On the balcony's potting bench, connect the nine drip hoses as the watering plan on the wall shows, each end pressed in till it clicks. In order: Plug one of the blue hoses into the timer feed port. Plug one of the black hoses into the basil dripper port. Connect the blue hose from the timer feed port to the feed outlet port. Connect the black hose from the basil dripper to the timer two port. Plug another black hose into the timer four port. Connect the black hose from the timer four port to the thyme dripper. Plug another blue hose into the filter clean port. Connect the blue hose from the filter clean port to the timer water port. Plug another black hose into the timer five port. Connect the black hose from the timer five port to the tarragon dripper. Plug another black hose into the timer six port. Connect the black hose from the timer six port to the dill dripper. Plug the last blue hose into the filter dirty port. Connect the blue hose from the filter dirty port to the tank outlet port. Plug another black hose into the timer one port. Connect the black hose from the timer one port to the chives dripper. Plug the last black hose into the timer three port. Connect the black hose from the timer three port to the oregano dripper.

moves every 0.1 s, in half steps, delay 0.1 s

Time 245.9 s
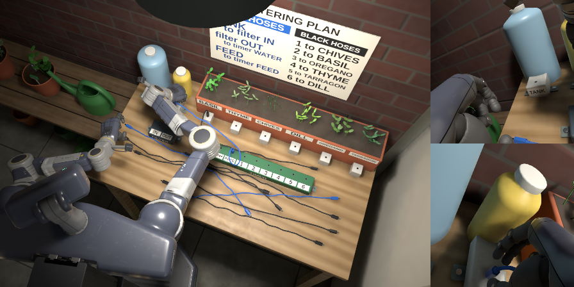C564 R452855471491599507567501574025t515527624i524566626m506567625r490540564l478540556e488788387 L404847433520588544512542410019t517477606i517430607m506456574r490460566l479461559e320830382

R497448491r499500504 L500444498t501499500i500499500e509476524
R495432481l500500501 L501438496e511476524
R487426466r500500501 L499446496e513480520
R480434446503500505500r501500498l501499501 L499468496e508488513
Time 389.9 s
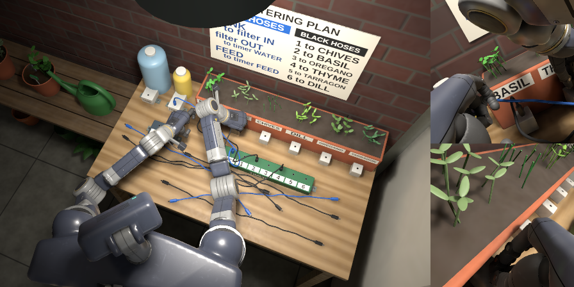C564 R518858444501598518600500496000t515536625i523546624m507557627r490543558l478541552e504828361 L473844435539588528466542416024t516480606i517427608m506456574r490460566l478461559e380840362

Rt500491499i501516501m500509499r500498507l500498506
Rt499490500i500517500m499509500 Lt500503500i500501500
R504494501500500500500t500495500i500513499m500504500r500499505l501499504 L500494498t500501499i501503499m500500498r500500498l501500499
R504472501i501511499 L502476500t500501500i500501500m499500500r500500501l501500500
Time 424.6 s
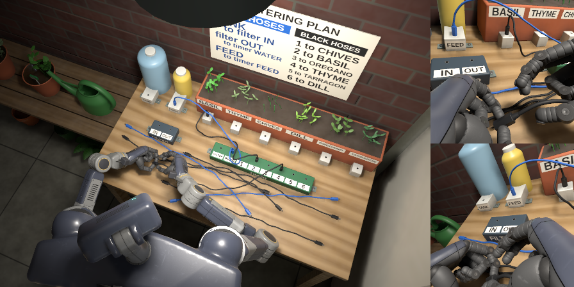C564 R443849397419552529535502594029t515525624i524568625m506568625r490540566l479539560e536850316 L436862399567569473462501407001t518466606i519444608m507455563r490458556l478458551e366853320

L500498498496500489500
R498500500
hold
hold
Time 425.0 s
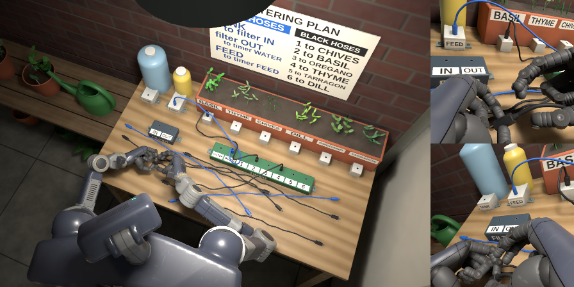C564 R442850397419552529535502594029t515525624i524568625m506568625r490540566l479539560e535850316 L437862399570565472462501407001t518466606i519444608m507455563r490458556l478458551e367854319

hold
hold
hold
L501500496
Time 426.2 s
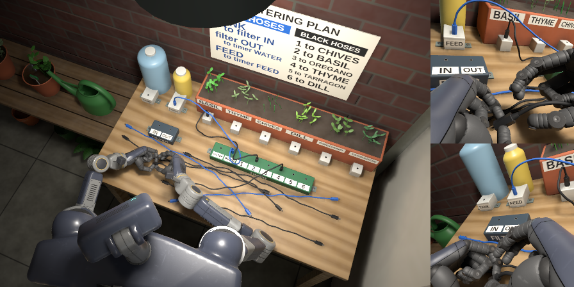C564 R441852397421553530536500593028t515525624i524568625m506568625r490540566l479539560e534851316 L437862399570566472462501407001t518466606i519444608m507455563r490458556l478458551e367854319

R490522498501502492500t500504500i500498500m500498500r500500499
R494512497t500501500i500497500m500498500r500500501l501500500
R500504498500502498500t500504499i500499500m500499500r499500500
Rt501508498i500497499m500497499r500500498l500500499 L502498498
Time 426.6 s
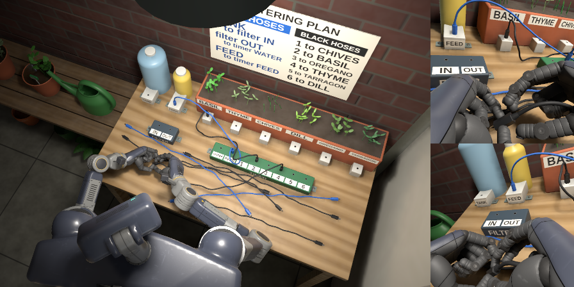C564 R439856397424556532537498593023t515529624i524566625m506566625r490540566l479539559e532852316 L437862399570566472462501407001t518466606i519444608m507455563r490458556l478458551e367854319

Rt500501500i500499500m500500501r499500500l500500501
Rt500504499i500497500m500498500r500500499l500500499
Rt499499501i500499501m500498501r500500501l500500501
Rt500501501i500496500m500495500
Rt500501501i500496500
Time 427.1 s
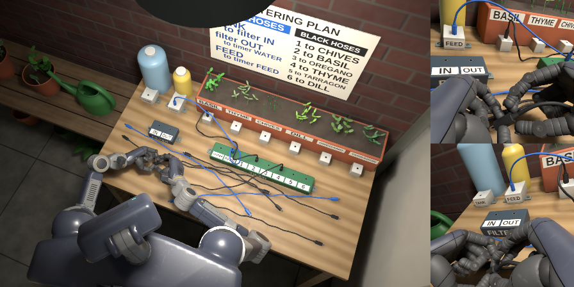C564 R440856397424557532538498593016t515533624i524564625m506564625r490540565l478539559e531852315 L437862399570566472462501407001t518466606i519444608m507455563r490458556l478458551e367854319

Rt500503500i500495500m500495500
Rt500504500i500496500m500495500
Rt500504500i500495500m500495500
Rt500504500i500495500m500495500
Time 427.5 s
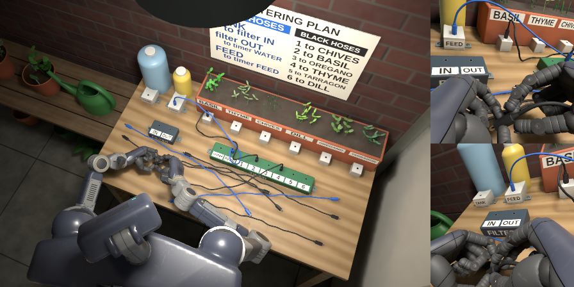C564 R440856397424557532538498593008t515535624i524559625m506558625r490540566l478539560e531852315 L437862399570566472462501407001t518466606i519444608m507455563r490458556l478458551e367854319

Rt500502500i500495500m500495500
Rt500499500i500494500m500494500
Rt500504499i499498499m500498499l501500499
Rt500508497i499498498m500498497r500500497l501500497
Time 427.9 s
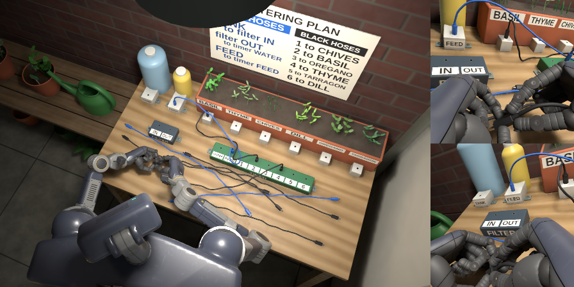C564 R440856397424557532538498592003t515536625i524554626m507554626r490540566l478539560e531852315 L437862399570566472462501407001t517466606i519444608m507455563r490458556l478458551e367854319

hold
Rt500508498i499496499m499496498r500500497l501500497
Rr500500497l500500498
Rl500500498
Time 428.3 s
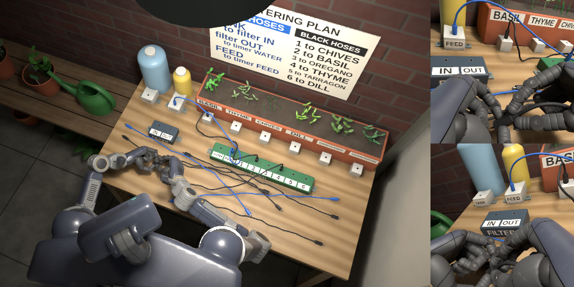C564 R440856397424557532538498593001t515538624i524554625m506554625r490540563l479539557e531852315 L437862399570565472462501407001t517466606i519444608m507455563r490458556l478458551e367854319

Rr500501497l500501498
Rt500505499i499497499m500498500
hold
Rr500501500
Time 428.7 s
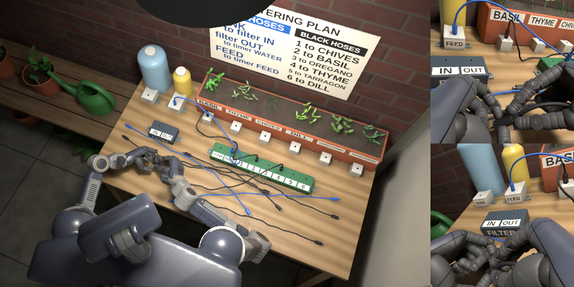C564 R440856397424557532538498593000t515538625i524554626m506552625r490541560l479540554e531852315 L437862399570565472462501407001t517466606i519444608m507455563r490458556l478458551e367854319

Rt501507498m500498499 Lt501495498i501505497r500499500
Ri500496499 Lt500499499i500501499r500499500
Lt500501500i500499500r500501500
Rt500506498 Lt500503500i500498500r500501500
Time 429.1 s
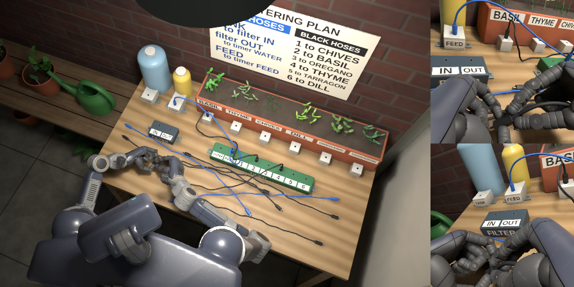C564 R440856397424557532538498593000t515539625i524554626m506552625r490541560l479540554e531852315 L437862399570565472462501407002t517466606i518442608m507455563r490457556l478458551e367854319

Lt500504501i500497500
Lt500505502i499495500m500500501
Rl500500501 Lt499512500i498487500m500501505r500502503l500500503
Lt499512500i498485500m500502507r500501506l501502505
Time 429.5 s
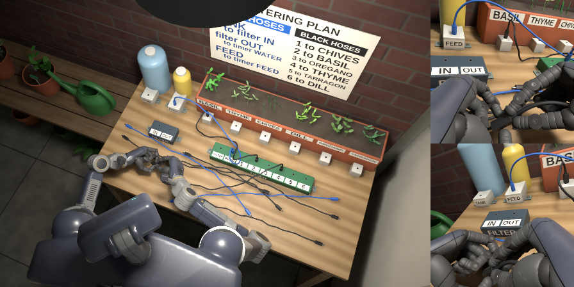C564 R440856397424557532538498593000t515540624i525553626m506552625r490541560l479540554e531852315 L437862399570565472462501407009t517471607i518438608m507456563r490458556l478458551e367854319

Lm500501507l500501503
Lm500500506r500500503l501502504
Rt501504499r500500501 Lr500500502
Lm500499503r500500502l501501503
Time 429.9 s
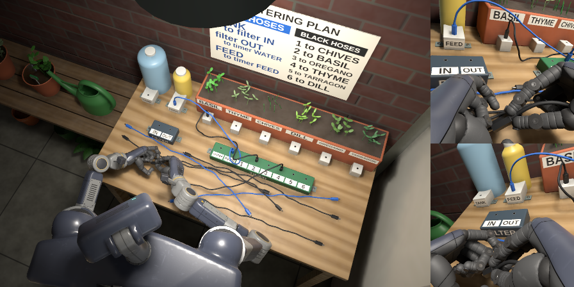C564 R440856397424557532538498593000t515540624i525553626m506552625r490541560l478540555e531852315 L437862399570565472462501407026t516482607i516425608m507457572r490460562l479460557e367854319

Lr500500502l500500502
Ri499497499 Lr500500502
L498498498r500500502l500500501
R500496498 L490494502
R500494498 L481488507e478488513
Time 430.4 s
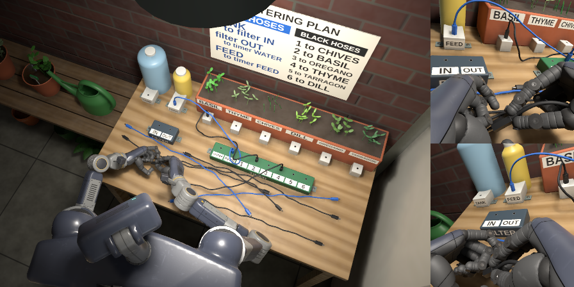C564 R440856397424557532538498593000t515540624i525553626m506552625r490541561l478540555e531852316 L436862399570565472462501407027t516482607i516425608m507456574r491460565l479461559e366853320

R504492501 L474484510
R512486504500502500500 L470480512
R529466510496506497500 L472472512504500503500
R548446517492510497500 L478464511505500505500
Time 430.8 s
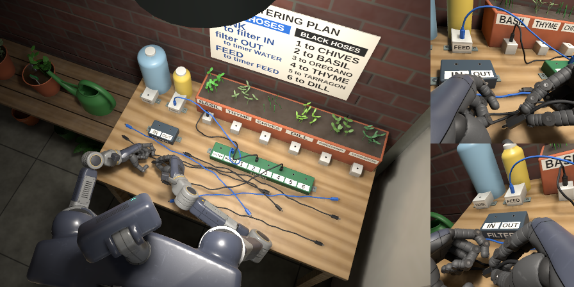C564 R441854398424557533538498592000t515540624i525553626m506552625r490541561l478540555e532852316 L431859402570566472462501407027t516482607i516425608m507456574r491460566l479461559e362851322

R561434524492514497500e523472546 L485458508507498505500
R568426529493516495500e528464557 L489454506509498505500
R570422529491514495500e527456561 L495450507511498506500
R568422529491514495500e527450561 L498450510511498506500
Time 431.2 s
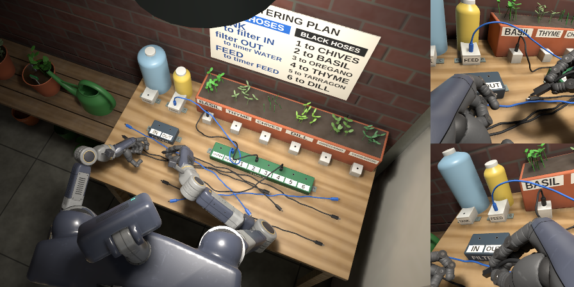C564 R454840404430561537548502588000t515540624i525553626m506552625r490541561l478540555e536846326 L427850404568570476463504407027t516482607i516425608m507456574r491460566l479461559e357848325

R568422529493516495500e527444559 L504452513513496506500
R568422529493516495500e526440557 L510456514515496508500
R568424529491516495500e524438552 L518464513515498508500
R570424531491516495500e523434548 L526470514515498508500
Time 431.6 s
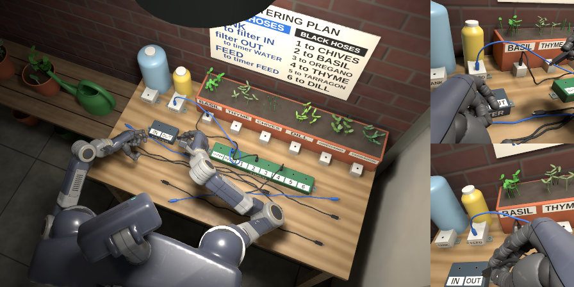C564 R471821412438567540559506581000t515540624i525553626m506552625r490541561l478540555e543831341 L428839408563576486465512407027t516482607i516425608m507456574r491460566l479461559e353842333

R570424533491516495500e520432543 L532478517515496508500
R570426535489518494500e516430541 L538488518515496508500
R571430539487522494500e512426540 L544496517513498508500
R570438545487526492500e504424539 L546500515513498508500
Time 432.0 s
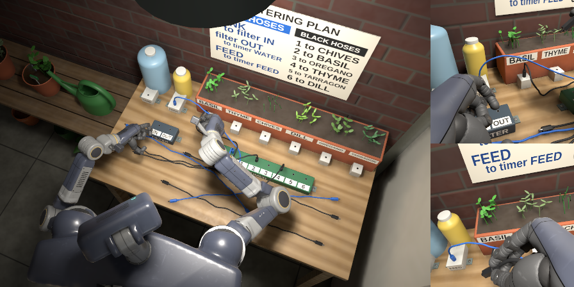C564 R485807419445572542568509573000t515540624i525553626m506552625r490541561l478540555e546819349 L434836413559581495466519408027t516482607i516425608m507456574r491460566l479461559e353840338

R565450550485528490500e494424540 L544502515513496506500
R559462553483530489500e486428538 L544504515513496506500
R551476552481532489500e478438535 L544508515511498506500
R543492549483532489500e473446532 L547508513511498506500
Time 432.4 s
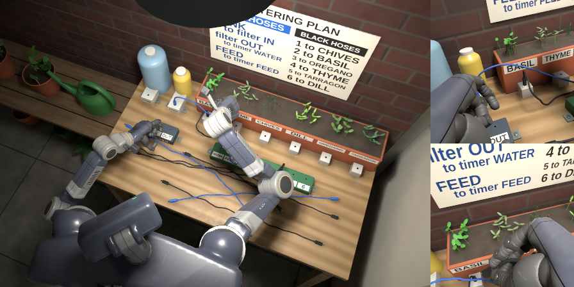C564 R501795432461582542584512553000t515540624i525553626m506552625r490541561l478540555e544799359 L445837417553584505466527410027t516482607i516425608m507456574r491460566l479461559e357839347

R538508542483532489500 L547510513511496506500
R535520534483532489500 L547510513511496506500
R533534523483532489500 L545508513511498506500
R528548514481532489500 L545508511511498506500
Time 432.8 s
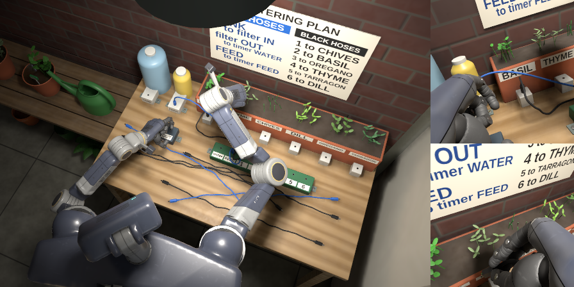C564 R510799441478590538595511530000t515540624i525553626m506552625r490541561l478540555e538792364 L455839421549586513466532411027t516482607i516425608m507456574r491460566l479461559e364840353

R525562510481532489500 L545510511509498505500
R521576505483530489500 L545512511509498505500e530494527
R518592501485528492500 L545512511509498505500
R516600500489522494500e479532505 L547512511509498505500
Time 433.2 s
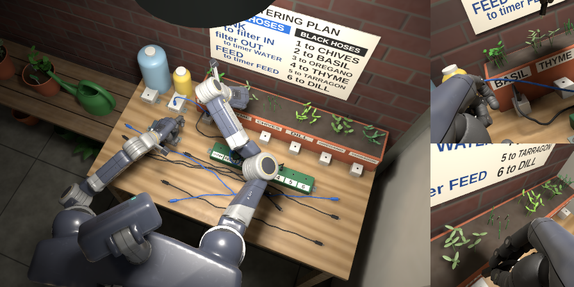C564 R516814443493596528600505505000t515540624i525553626m506551625r490541561l478540555e531796367 L465842425545587519466537413027t516482607i516425608m507456574r491460566l479461559e371839358

R510602500493512495500e488540496 L545514511510498503500
R503600496e493548493 L543514509508498503500
R499590496e498546490 L538512506506498503500
R501576496 L532508505506498503500
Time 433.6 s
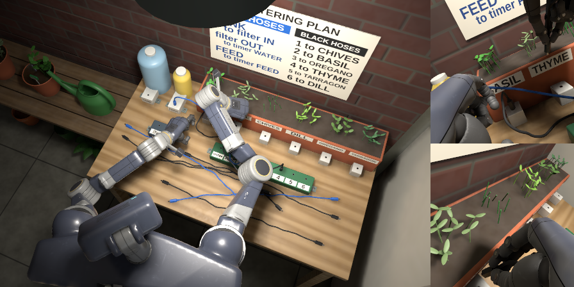C564 R518835444498597524600502497000t515540624i524553626m506551625r490541561l478540555e529803366 L474845428542587524466540415027t516482607i516425608m507456574r491460566l479461559e376839361

R498562498 L524506504506498503500
R498548498 L516504502
R498524498 L508502501502500500500
R498504498500502500500 L502500498
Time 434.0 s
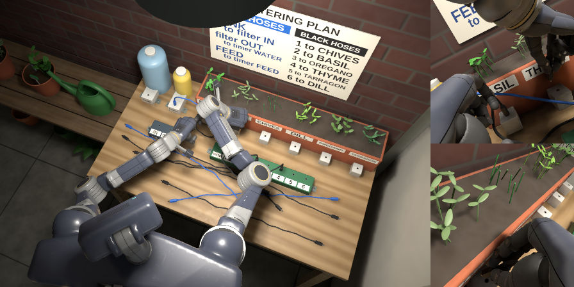C564 R518849443498597524600503497000t515540624i524553626m506551625r490541561l478540555e529810364 L479847429540588528466542416027t516482607i516425608m507456574r491460566l479461559e381839363

hold
hold
R501498496
hold
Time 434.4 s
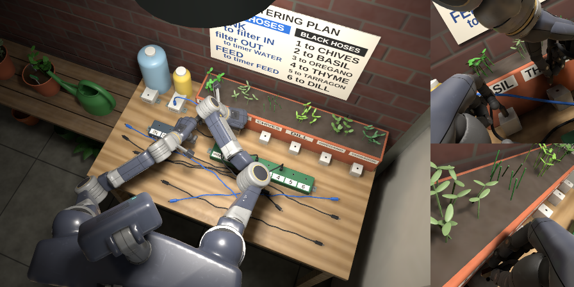C564 R518850443499597524600502496000t515540624i524553626m506551625r490541561l478540555e529811364 L480847429540587528466542416027t516482607i516425608m507456574r491460566l479461559e381839363

hold
hold
hold
hold
